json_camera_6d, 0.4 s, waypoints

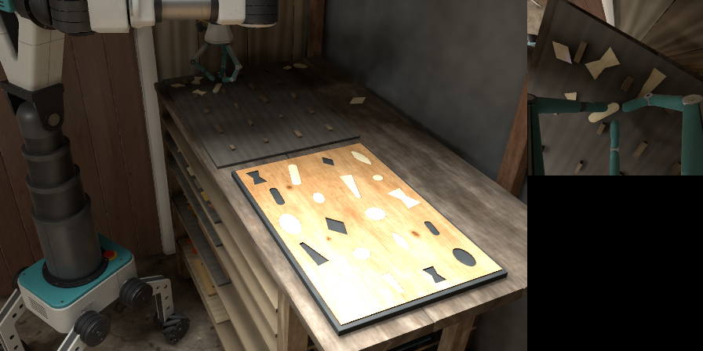R -139 -282 1700, -3 84 54, 93 -16 32, 28, tips 0 -20 167, 17 10 167, -18 10 167. Base. Camera 716, 0 -83 -56
{"arm": {"position": [-0.139, -0.282, 1.700], "rotation": [-0.355, -0.515, 0.781, 0.934, -0.165, 0.316], "gripper": 0.028, "thumb": [0.000, -0.020, 0.167], "index": [0.017, 0.010, 0.167], "middle": [-0.018, 0.010, 0.167]}, "base": [0.000, 0.000, 0.000]}

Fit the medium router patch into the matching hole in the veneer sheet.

{"arm": {"position": [-0.140, -0.281, 1.699], "rotation": [-0.344, -0.522, 0.780, 0.938, -0.161, 0.306], "gripper": 0.028, "thumb": [0.000, -0.020, 0.167], "index": [0.018, 0.010, 0.168], "middle": [-0.018, 0.010, 0.167]}, "base": [0.000, 0.000, -0.001]}
